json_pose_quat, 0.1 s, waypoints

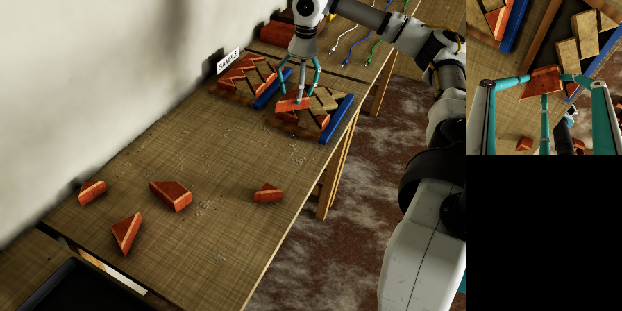R 527 -477 109, -1 1 -100, -100 -7 1, 60, tips 0 -42 200, 38 23 201, -19 13 201. Base. Camera 110 427 774, 43 -59 -69, -81 -59 0
{"arm": {"position": [0.527, -0.477, 0.109], "rotation": [0.002, -0.733, 0.681, 0.007], "gripper": 0.060, "thumb": [0.000, -0.042, 0.200], "index": [0.038, 0.023, 0.201], "middle": [-0.019, 0.013, 0.201]}, "base": [0.000, 0.000, 0.000]}

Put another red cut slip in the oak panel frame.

{"arm": {"position": [0.543, -0.515, 0.098], "rotation": [0.004, -0.741, 0.672, 0.002], "gripper": 0.045, "thumb": [0.000, -0.023, 0.197], "index": [0.020, 0.011, 0.197], "middle": [-0.002, 0.000, 0.195]}}
